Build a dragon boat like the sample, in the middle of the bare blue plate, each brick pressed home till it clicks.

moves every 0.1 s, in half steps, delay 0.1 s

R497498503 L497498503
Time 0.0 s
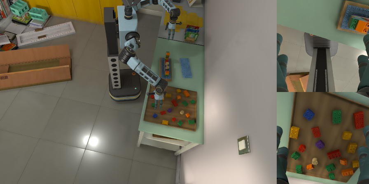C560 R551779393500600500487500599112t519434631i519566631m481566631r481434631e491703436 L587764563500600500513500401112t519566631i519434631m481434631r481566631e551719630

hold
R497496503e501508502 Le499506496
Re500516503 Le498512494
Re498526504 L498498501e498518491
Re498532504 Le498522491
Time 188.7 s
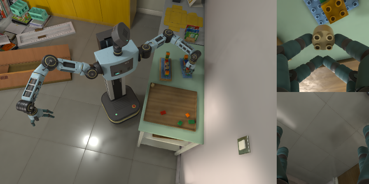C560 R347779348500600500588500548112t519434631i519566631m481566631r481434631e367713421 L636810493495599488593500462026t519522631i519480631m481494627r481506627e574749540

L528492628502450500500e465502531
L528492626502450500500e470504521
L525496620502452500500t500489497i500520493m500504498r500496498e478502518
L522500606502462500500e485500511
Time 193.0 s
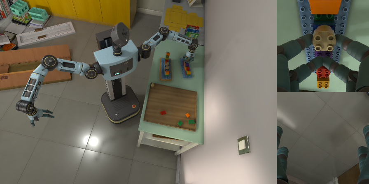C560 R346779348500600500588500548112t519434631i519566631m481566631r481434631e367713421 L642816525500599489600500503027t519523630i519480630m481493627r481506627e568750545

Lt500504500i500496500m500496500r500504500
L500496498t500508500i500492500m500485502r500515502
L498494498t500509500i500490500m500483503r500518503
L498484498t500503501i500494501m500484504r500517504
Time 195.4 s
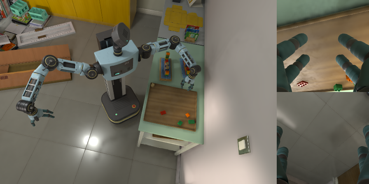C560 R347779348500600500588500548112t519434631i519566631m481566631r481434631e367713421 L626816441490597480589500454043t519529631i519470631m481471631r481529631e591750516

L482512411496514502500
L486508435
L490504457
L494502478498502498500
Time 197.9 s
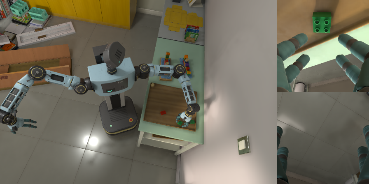C560 R321779333500600500595500532112t519434631i519566631m481566631r481434631e354713402 L608818362485597482575499434043t519529631i519470631m481471631r481529631e593751445

hold
hold
hold
hold
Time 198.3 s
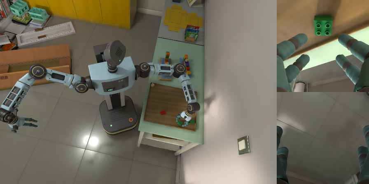C560 R321779333500600500595500532112t519434631i519566631m481566631r481434631e354713401 L608818363484597482575500434043t519529631i519470631m481471631r481529631e593751444

hold
hold
hold
hold
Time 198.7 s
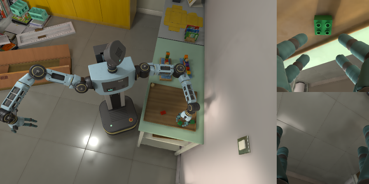C560 R321779333500600500595500532112t519434631i519566631m481566631r481434631e354713401 L608818363484597481575499434043t519529631i519470631m481471631r481529631e593751445

hold
hold
E511500
E535500
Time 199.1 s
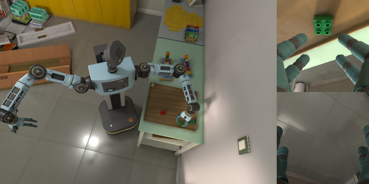C560 R321779333500600500595500532112t519434631i519566631m481566631r481434631e354713401 L608818363484597481575499434043t519529631i519470631m481471631r481529631e593751445

E565500
E585500
E585500
E562500
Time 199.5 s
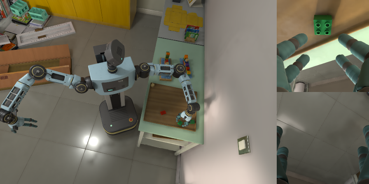C560 R321779333500600500595500532112t519434631i519566631m481566631r481434631e354713401 L608818363484597481575500434043t519529631i519470631m481471631r481529631e593751445

hold
hold
hold
hold
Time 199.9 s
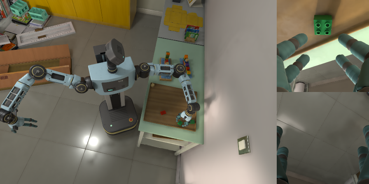C560 R321779333500600500595500532112t519434631i519566631m481566631r481434631e354713401 L608818363484597481575499434043t519529631i519470631m481471631r481529631e593751445

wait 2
L498500500
hold
L496500497
L498500500
hold
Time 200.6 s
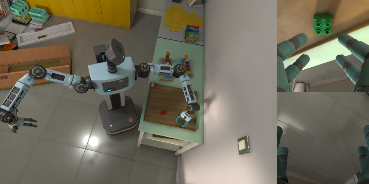C560 R321779333500600500595500532112t519434631i519566631m481566631r481434631e354713401 L608818362484597481575499434043t519529631i519470631m481471631r481529631e593751444

hold
L498508500
L496518499
L496532497502502502500
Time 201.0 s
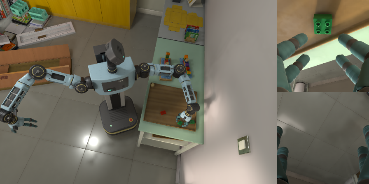C560 R321779333500600500595500532112t519434631i519566631m481566631r481434631e354713401 L607819362484597481575500434043t519529631i519470631m481471631r481529631e593751444

L496542497
L496546497
L498544500t500493500i500506500m500506500r500494500
L500534502t500497499i500504499m500504499r500496499
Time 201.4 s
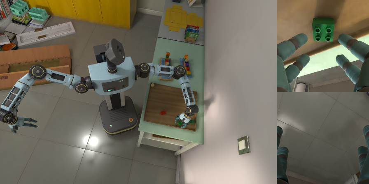C560 R321779333500600500595500532112t519434631i519566631m481566631r481434631e354713401 L607827361483597483575501434037t519526631i519473631m481473631r481527631e593753441

L500526502t500488497i500518496m500517496r500482496
Lt500495500i500505500m500504500r500495500
Li500503501m500503501r500497501
Lt500501501i500499501m500499502
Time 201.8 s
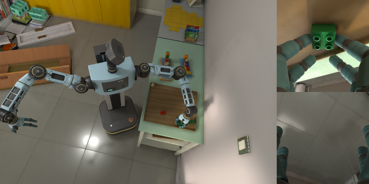C560 R321779333500600500595500532112t519434631i519566631m481566631r481434631e354713401 L607829362483597482575501434029t519522631i519477631m481480630r481519630e593754441

L500502502t500490496i500517494m500515495r500485494
Lt500480491i500531485m500529486r500471485
L500498502t500476489i500536480m500532481r500467481
L500486502t500479491i500534483m500519489r500481489
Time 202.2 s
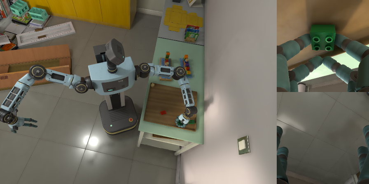C560 R321779333500600500595500532112t519434631i519566631m481566631r481434631e354713401 L607830362483597482575501434025t519520630i519479630m481494625r481505625e593754441

L501474506t500479491m500517491r500483491
L505462521500498500500t500480492i500532484m500515492r500485492
L512458542500496500500t500481493i500531486m500514493r500486493
L521458572500490500500i500530486m500513493r500487493
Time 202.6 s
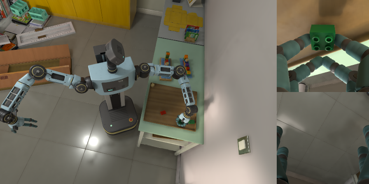C560 R321779333500600500595500532112t519434631i519566631m481566631r481434631e354713401 L608824365484597482576500435025t519520630i519479630m481494626r481505626e593752444

L527464599500484500500t500482494i500529488m500512494r500488494
L534472621500480500500t500483494i500528488r500489494
L536478631500478500500i500527489m500511495r500490495
L538482635500478500500t500484494i500526489m500510495r500491495
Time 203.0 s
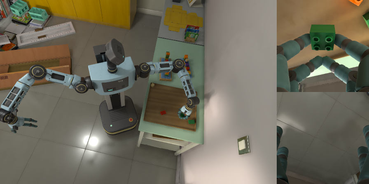C560 R321779333500600500595500532112t519434631i519566631m481566631r481434631e354713401 L613820381486597480582500442025t519520630i519479631m481494626r481505626e590750460

L538482635500478500500t500485495i500525490m500509496r500491496e460488601
L538484635502476500500r500492496e453490596
L538484635502476502500t500486495i500524490m500508496e450494587
L538484635502476502500t500486496i500523491r500493497e450494577
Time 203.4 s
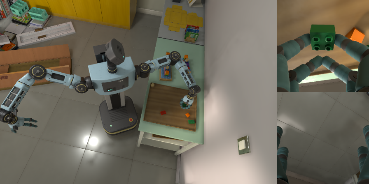C560 R321779333500600500595500532112t519434631i519566631m481566631r481434631e354713401 L619817403489597478589500453025t519520630i519479631m481494627r481505626e583748477

L538484635500476502500m500507496e446492573
L538484635500478500500e448494565
L538484635502478500500t500487496i500522492m500506497r500494497e449496557
L538484635502478500500i500521492
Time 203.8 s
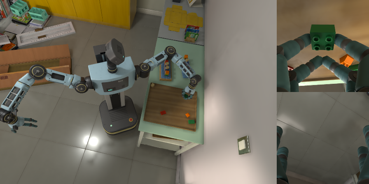C560 R321779333500600500595500532112t519434631i519566631m481566631r481434631e354713401 L625814425491597477594500465026t519521630i519479631m481493627r481505626e574747488

L538486635502476500500m500505498r500495498
L538486635502476500500t500488496i500520493r500496498
L538484633502476500500m500504498
L538484633502476500500t500489497e472502522
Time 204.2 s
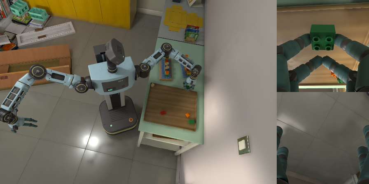C560 R321779333500600500595500532112t519434631i519566631m481566631r481434631e354713401 L632812447494597476598501478026t519521630i519479631m481493627r481506627e568746494

L538484633500478498500i500519493
L538486635500478498500r500497498
L538486633502478498500m500504498
L535488627502478500500
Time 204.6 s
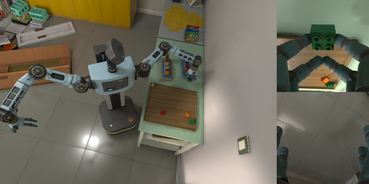C560 R321779334500600500595500532112t519434631i519566631m481566631r481434631e354713401 L638809469497597475600500491026t519521631i519479631m481493627r481506626e565746496

L533490616502478500500
L527496597502484500500
L524502579502488498500
L517510549
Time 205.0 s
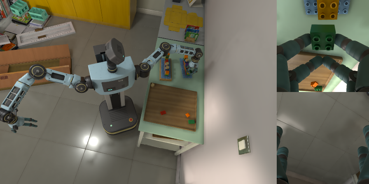C560 R321779334500600500595500532112t519434631i519566631m481566631r481434631e354713401 L643808486499597475600501501026t519521631i519479631m481493627r481506626e567747494

L510516526
L505516509
L502514502
hold
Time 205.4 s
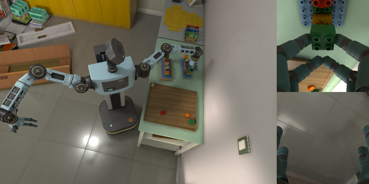C560 R321779334500600500595500532112t519434631i519566631m481566631r481434631e354713401 L644811490500597476600500502026t519521631i519479631m481493627r481506626e569748493

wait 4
Lt500488496i500520493m500505498r500495498
L498500498
hold
hold
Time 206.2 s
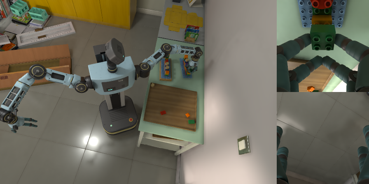C560 R321779334500600500595500532112t519434631i519566631m481566631r481434631e354713401 L644811490500597476600500502026t519521631i519479631m481493627r481506626e569748493

hold
L498504498
L496506497500498502500
L496510497
L498510498
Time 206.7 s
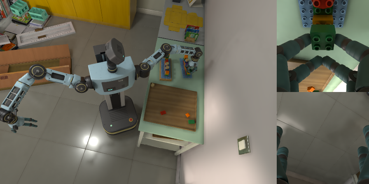C560 R321779334500600500595500532112t519434631i519566631m481566631r481434631e354713401 L643812489500597476600501503026t519521631i519479631m481493627r481506626e569748493

L500510498500500500500e498510500
L500508498e500510500
L500510500
L500508500
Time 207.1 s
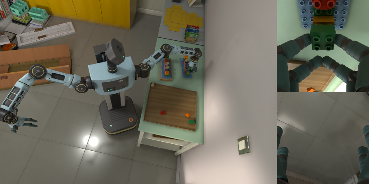C560 R321779334500600500595500532112t519434631i519566631m481566631r481434631e354713401 L643814489500597476600501503026t519521631i519479631m481493627r481506626e569750493

L500508500i500519493m500504498r500496498
hold
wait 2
L502500502i500520493m500505498r500495498
L502494502
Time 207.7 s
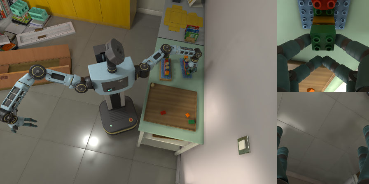C560 R321779333500600500595500532112t519434631i519566631m481566631r481434631e354713401 L643814489500597476600501503026t519521630i519479631m481493627r481506626e569750493

L502494502
hold
L500500500
L498504500
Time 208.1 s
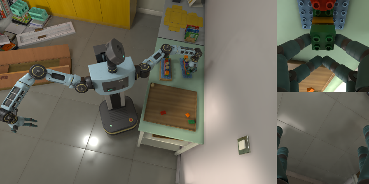C560 R321779334500600500595500532112t519434631i519566631m481566631r481434631e354713401 L644813490500597476600501503026t519521630i519479631m481493627r481506627e569749493

L500508500
L500508500
L500506500
hold
hold
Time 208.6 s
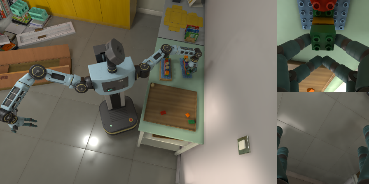C560 R321779333500600500595500532112t519434631i519566631m481566631r481434631e354713401 L644814489500597476600501503026t519521630i519479631m481493627r481506627e569750493

L500512500t500486495i500524490m500508496r500492496
L500518502t500478491i500535482m500519488r500481489
L500522502t500474488i500539477m500524484r500477484
L502524502i500539477
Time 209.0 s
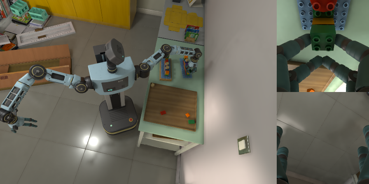C560 R321779333500600500595500532112t519434631i519566631m481566631r481434631e354713401 L644815489500597476600500503025t518521630i519480630m481494627r481504626e569750493

hold
L502520502t500473488i500538478
hold
hold
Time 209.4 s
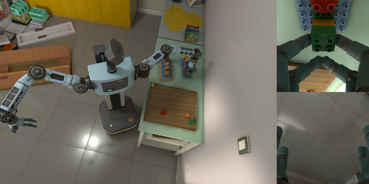C560 R321779333500600500595500532112t519434631i519566631m481566631r481434631e354713401 L643815490501597477600500503024t518521630i519480630m481494627r481504626e569750492

L500510500t500486495i500521492m500512493r500488493
L500502498t501500500i500501500m500499500r500500501
L500500498t500502500i500498500m500498500r500502500
L500498498t500504500i500496500m500496500r500504500
Lt500508500i500492500m500486502r500516502
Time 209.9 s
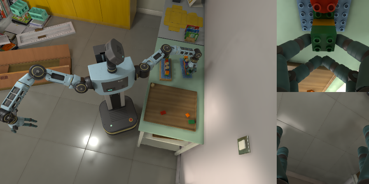C560 R321779334500600500595500532112t519434631i519566631m481566631r481434631e354713401 L644816490500597477600501503030t518524630i519477630m481491627r481507627e569750493

Lt500509500i500490500m500483503r500519503
Lt500503501i500494501m500484503r500517503
Li500498501m500490502r500511502
Lm500494502r500507502
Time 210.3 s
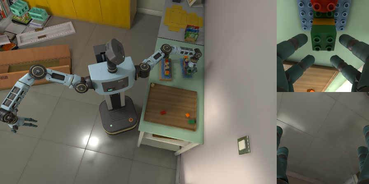C560 R321779333500600500595500532112t519434631i519566631m481566631r481434631e354713401 L643815489500597476600501503045t518530631i519469631m481475630r481524630e569750493

Li500501500
Lt500502501i500499501m500496501r500504501
Lt500511502i500490502m500488502r500512502
Lt500521502i500477502m500476502r500525502
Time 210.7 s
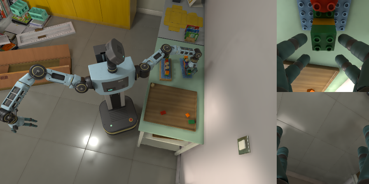C560 R321779334500600500595500532112t519434631i519566631m481566631r481434631e354713401 L643815489500597476600501503045t518531632i519469631m481470632r481529631e569750493

Lt500529500i500470500m500469500r500530500
Lt500526498i500473498m500473498r500528498
hold
hold
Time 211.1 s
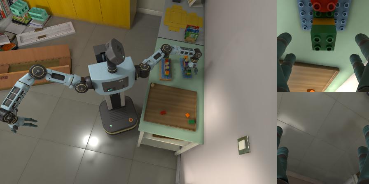C560 R321779334500600500595500532112t519434631i519566631m481566631r481434631e354713401 L643815489500597476600501503110t518564632i519437632m481438632r481563632e569750493

Lr500503499
hold
L500494500t500489500i500511500m500511500r500488500
L500488500
L500478500t500489500i500511500m500511500r500489500
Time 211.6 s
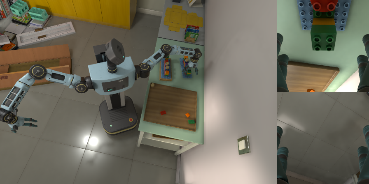C560 R321779334500600500595500532112t519434631i519566631m481566631r481434631e354713401 L643815489500597476600501503104t518560632i519440632m481440632r481560632e569750493

L498470500t500490499i500510499m500509499r500490499
L497460495t500489499i500510499m500510499r500489499
L492452487500502500500t500489494i500511495m500510496r500489494
L479452468500508500500t500487486i500512488m500511489r500487487e475484518
